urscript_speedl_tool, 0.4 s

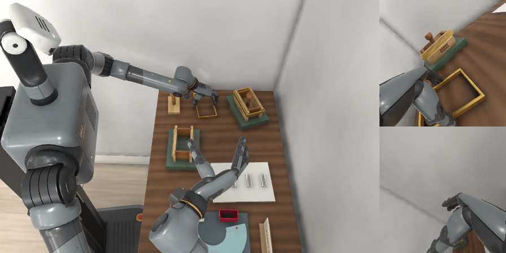R 62 581 387, -5 -3 100, 99 10 6, 96, tips 17 -13 122, 29 106 123, 6 107 125, -18 107 121. L 77 1145 1006, 2 100 0, -99 2 -17, 87, tips 15 4 123, 28 -100 125, 6 -98 125, -13 -40 62. Camera 2024, 0 80 60, 100 0 0

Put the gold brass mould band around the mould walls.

speedl(in_tool([0.000, 0.000, 0.000, 0.00, 0.00, 0.00]), a=5) # right
rq_move(0) # right
set_thumb([0.000, 0.000, 0.000]) # right
set_index([0.000, 0.000, 0.000]) # right
set_middle([0.000, 0.000, 0.000]) # right
set_ring([0.000, 0.000, 0.000]) # right
speedl(in_tool([-0.001, -0.002, -0.052, 0.00, -0.01, 0.00]), a=5) # left
rq_move(65) # left
set_thumb([0.002, -0.001, -0.001]) # left
set_index([0.000, 0.000, 0.000]) # left
set_middle([0.000, 0.000, 0.000]) # left
set_ring([0.000, -0.001, -0.007]) # left
